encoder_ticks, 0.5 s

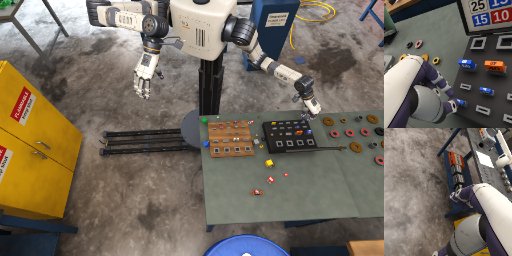R joints 113 18 -84 100 -103 94 -98, 521 19 1380, 0 0 -100, 100 0 0, 96, tips 15 -12 123, 21 106 124, 4 106 125, -13 107 122, -28 104 102. L joints -35 9 75 106 32 -62 12, 72 683 974, 5 3 -100, -29 -95 -4, 0, tips 16 -37 124, 16 -56 125, 6 -44 74, -10 -40 65, -22 -39 59. Torso joints 892. Base. Camera 943 439 2019, -43 -26 -86, -46 89 -4
3334,2250,1087,3191,878,3112,930,96,15,-12,123,21,106,124,4,106,125,-13,107,122,-28,104,102,1650,2147,2898,3259,2407,1340,2180,0,16,-37,124,16,-56,125,6,-44,74,-10,-40,65,-22,-39,59,892,0,0,2048

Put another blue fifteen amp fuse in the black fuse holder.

3334,2250,1087,3191,878,3112,930,96,15,-12,123,21,106,124,4,106,125,-13,107,122,-28,104,102,1834,2160,2889,3284,2017,1096,2530,0,16,-41,123,17,-52,124,6,-44,73,-10,-40,65,-21,-39,59,892,0,0,2048
